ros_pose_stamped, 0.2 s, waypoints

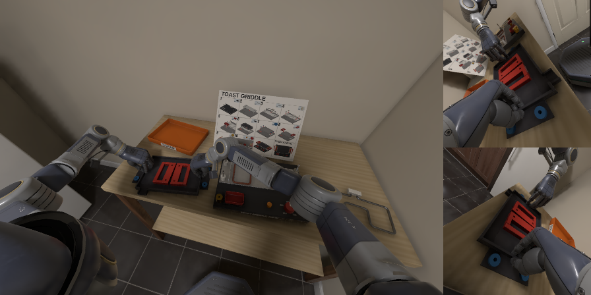R 504 202 21, 7 0 -100, -3 100 0, 2, tips 14 38 124, 20 53 126, 3 55 126, -13 57 122, -28 49 109. L 475 468 22, 7 0 -100, -19 98 -1, 2, tips 15 -38 124, 22 -53 126, 4 -55 126, -12 -57 122, -27 -50 109. Base. Camera 114 21 627, 69 15 -71, 21 -98 0
right_pose: {position: {x: 0.5043, y: 0.2021, z: 0.0211}, orientation: {x: -0.013, y: 0.999, z: 0.001, w: 0.036}}
right_gripper: {position: 0.0018}
right_thumb: {thumb_x: 0.0145, thumb_y: 0.0375, thumb_z: 0.1242}
right_index: {index_x: 0.0197, index_y: 0.0535, index_z: 0.1262}
right_middle: {middle_x: 0.0033, middle_y: 0.0553, middle_z: 0.1260}
right_ring: {ring_x: -0.0126, ring_y: 0.0569, ring_z: 0.1222}
right_little: {little_x: -0.0275, little_y: 0.0492, little_z: 0.1089}
left_pose: {position: {x: 0.4749, y: 0.4682, z: 0.0222}, orientation: {x: -0.097, y: 0.995, z: -0.002, w: 0.035}}
left_gripper: {position: 0.0017}
left_thumb: {thumb_x: 0.0153, thumb_y: -0.0377, thumb_z: 0.1244}
left_index: {index_x: 0.0223, index_y: -0.0533, index_z: 0.1260}
left_middle: {middle_x: 0.0045, middle_y: -0.0554, middle_z: 0.1257}
left_ring: {ring_x: -0.0120, ring_y: -0.0567, ring_z: 0.1219}
left_little: {little_x: -0.0271, little_y: -0.0502, little_z: 0.1087}
base: {forward: 0.0000, left: 0.0000, turn_left: 0.000}

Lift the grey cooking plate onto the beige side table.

right_pose: {position: {x: 0.5050, y: 0.2010, z: 0.0210}, orientation: {x: -0.012, y: 0.999, z: 0.000, w: 0.036}}
right_gripper: {position: 0.0044}
right_thumb: {thumb_x: 0.0145, thumb_y: 0.0355, thumb_z: 0.1242}
right_index: {index_x: 0.0196, index_y: 0.0555, index_z: 0.1262}
right_middle: {middle_x: 0.0033, middle_y: 0.0573, middle_z: 0.1260}
right_ring: {ring_x: -0.0126, ring_y: 0.0589, ring_z: 0.1222}
right_little: {little_x: -0.0275, little_y: 0.0522, little_z: 0.1089}
left_pose: {position: {x: 0.4752, y: 0.4684, z: 0.0228}, orientation: {x: -0.098, y: 0.995, z: -0.002, w: 0.035}}
left_gripper: {position: 0.0043}
left_thumb: {thumb_x: 0.0153, thumb_y: -0.0356, thumb_z: 0.1244}
left_index: {index_x: 0.0223, index_y: -0.0553, index_z: 0.1260}
left_middle: {middle_x: 0.0045, middle_y: -0.0574, middle_z: 0.1257}
left_ring: {ring_x: -0.0120, ring_y: -0.0587, ring_z: 0.1219}
left_little: {little_x: -0.0271, little_y: -0.0522, little_z: 0.1087}
base: {forward: -0.0001, left: -0.0001, turn_left: 0.000}
